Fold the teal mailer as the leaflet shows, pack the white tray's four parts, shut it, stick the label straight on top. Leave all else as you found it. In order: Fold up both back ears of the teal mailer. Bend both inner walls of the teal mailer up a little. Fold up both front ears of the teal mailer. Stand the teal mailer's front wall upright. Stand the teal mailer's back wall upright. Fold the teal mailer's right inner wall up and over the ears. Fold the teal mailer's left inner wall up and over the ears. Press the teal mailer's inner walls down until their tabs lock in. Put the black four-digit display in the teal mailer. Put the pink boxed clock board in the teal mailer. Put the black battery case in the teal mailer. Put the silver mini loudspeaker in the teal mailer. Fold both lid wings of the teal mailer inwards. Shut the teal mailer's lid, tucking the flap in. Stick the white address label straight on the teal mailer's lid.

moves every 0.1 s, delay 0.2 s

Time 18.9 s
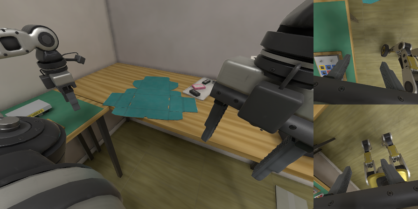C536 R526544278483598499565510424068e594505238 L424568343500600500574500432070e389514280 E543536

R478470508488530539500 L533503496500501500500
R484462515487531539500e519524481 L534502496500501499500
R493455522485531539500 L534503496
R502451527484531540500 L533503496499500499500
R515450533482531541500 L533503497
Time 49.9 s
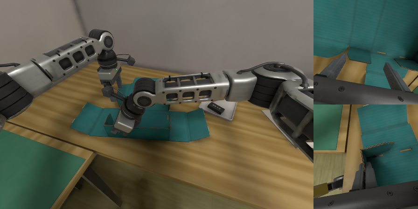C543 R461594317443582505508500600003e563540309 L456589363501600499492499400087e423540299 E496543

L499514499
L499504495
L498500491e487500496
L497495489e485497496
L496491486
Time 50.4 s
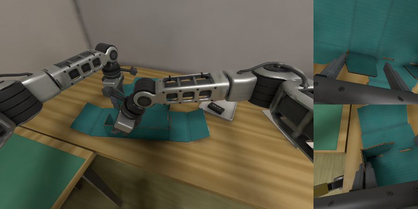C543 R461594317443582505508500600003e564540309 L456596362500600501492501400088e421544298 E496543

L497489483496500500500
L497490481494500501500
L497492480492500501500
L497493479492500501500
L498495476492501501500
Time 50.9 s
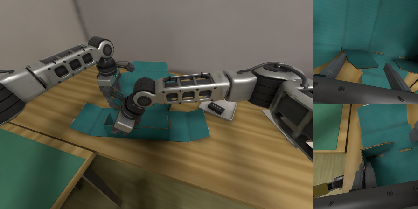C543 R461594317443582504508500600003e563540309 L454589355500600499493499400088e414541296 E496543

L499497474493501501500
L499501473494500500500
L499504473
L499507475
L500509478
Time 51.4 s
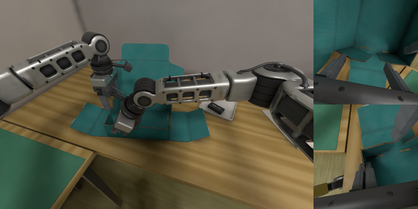C543 R461594317443582505508500600003e563540309 L454585344500600494493494400087e408541293 E496543

L501510482
L501511486
L501513491501501500500
L501514496505501499500e491504493
L501513497504501499500
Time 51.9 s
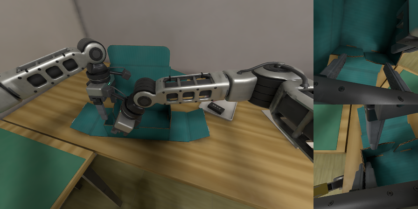C543 R461594317443582505508499600003e564540309 L454587336499600497493497400087e403544289 E496543

hold
hold
hold
R500507501499501500511
R501501501
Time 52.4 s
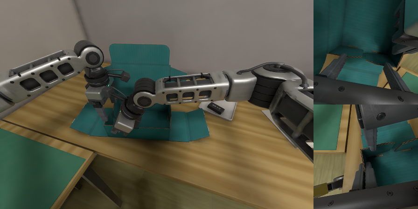C543 R461594317443582505508499600003e563540310 L454587336500600501492501400086e401544288 E496543

R507484501
R519471500
R533466501499505500500
R545467503497511500500
R556478507495521499500
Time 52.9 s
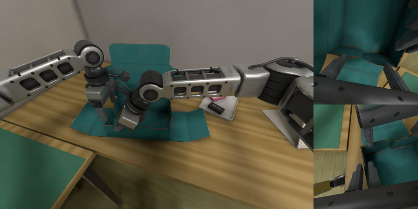C543 R469585317443582506511500599014e572535308 L454587336500600501492501400086e401543288 E496543

R563490510493530498500
R565497512492535498500e551491474
R566499512493536498500e548493471
R567500512493535498500e543494468
R568500511492535498500e539495466
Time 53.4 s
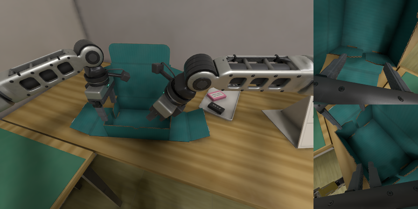C543 R501578321453585525559510580014e598530296 L454587336500600500492500400086e401543288 E496543

R568503512492535498500e535498465
R567507512492535498500e531500465
R565516514492534498500e526503468
R562524515493532498500
R554533514494529498500
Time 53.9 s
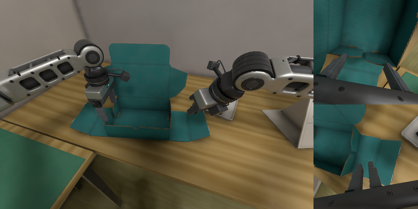C543 R537581327475590536595516527014e616529278 L454587336500600500492500400086e401543288 E496543

R544538511495524498500
R523538507497514499500
R505535503
R497521502
R498508501
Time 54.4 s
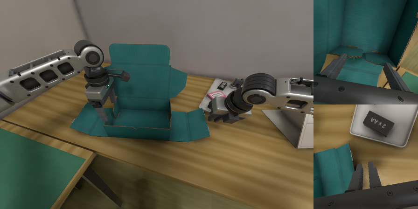C543 R555599332489593535599514492014e619535273 L454587336500600500492500400086e401543288 E496543

hold
hold
R499502501
R498502502
R492495502499501500500
R485484502
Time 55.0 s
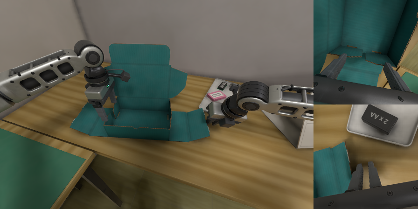C543 R555601332489593536599514493014e619536273 L454587336500600500492500400086e401543288 E496543

R479474503
R476469504e487488519
R472468505e485486522
R469469505e480487524
R466473505e476487526
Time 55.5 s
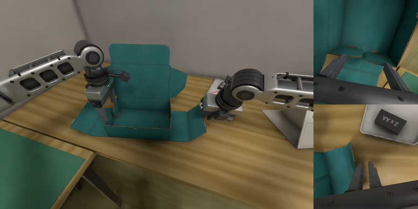C543 R545590333490593535599514492013e613531282 L454587336500600500492500400086e401544288 E496543

R464476506500500500508e474487526
R466481506e473491524
R468487505500500500512
R470493505
R471498505500500500513
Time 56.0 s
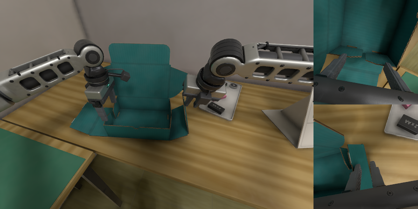C543 R529578335490593535599514492021e603526293 L454587336500600500492500400087e401543288 E496543

R474502505
R478506505501500499512
R484509507504500495500
R489512509507500491506
R494516507508501490500
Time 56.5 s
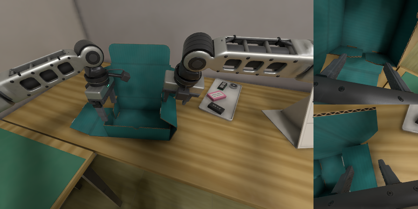C543 R514577337491593536599512492058e588526303 L454587336500600500492500400086e401543288 E496543

R497518504509501492500
R500517502509500495500e492503503
R499515501509500498482e495503502 Le499505498
R497514501505500499500
R495514501501500500485
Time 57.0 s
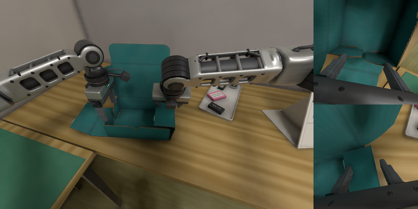C543 R512583339504586550600500492063e580526306 L454586336500600500492500400086e401543288 E496543

R497516501
R499515500499500500494
R501514500
R502515500499500500492
R503515500
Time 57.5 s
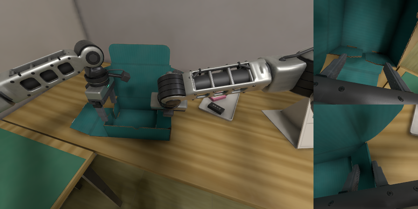C543 R510591340504584553600500492029e579531306 L454587336500600500492500400086e401544288 E496543

R502519500
R504523500498500498500
R506524500
R506518500498500498500
hold
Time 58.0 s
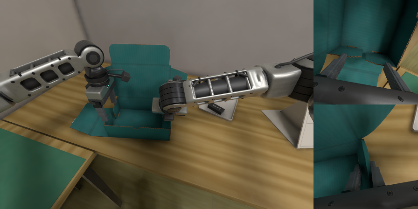C543 R511596340504584554600500492022e579534306 L454587336500600500492500400086e401544288 E496543

hold
hold
hold
R504511500498500497487
R504516500498500496500
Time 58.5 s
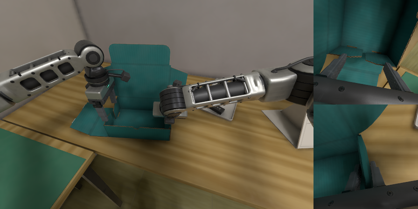C543 R512599339504584554600500492022e580535306 L454587336500600500492500400086e401544288 E496543

R504517500498501496500e494503502
R503519500
R503520500
R503521501
R502521501498501497497
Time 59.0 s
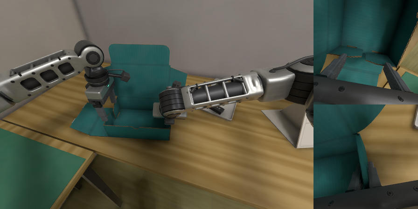C543 R512600340505584554600499493012e579535307 L454587336500600500492500400086e401544289 E496543

R502521501498501497497
R502521501498500497497
hold
R501521501
R501521501
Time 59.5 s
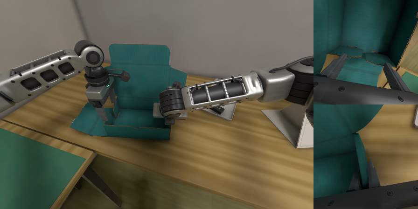C543 R513600340505584554600498492011e579535307 L454587336500600500492500400086e401544289 E496543

R501521501
hold
hold
hold
R501519501
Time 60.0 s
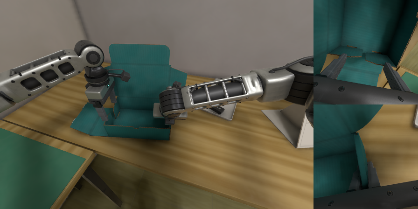C543 R513600340506585553600498492010e579535307 L454587336500600500492500400086e401544289 E496543

hold
hold
hold
hold
hold
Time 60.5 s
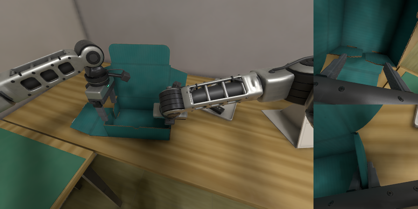C543 R513600340506585553600498492010e579535307 L454587336500600500492500400086e401544289 E496543

hold
R500519501500500498500 L496498495
L492484491500497500500
L482480495502484496500
L475488500503469492460
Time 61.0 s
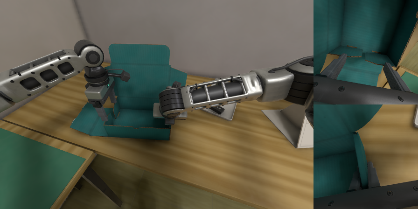C543 R513600340507585552600497492010e579535307 L453585334500600499492499400087e399542287 E496543

L467499503503459489460
L465505505504455488460e469502466
L463508506504453488460
L461509508503452488467
L457512513503453488500
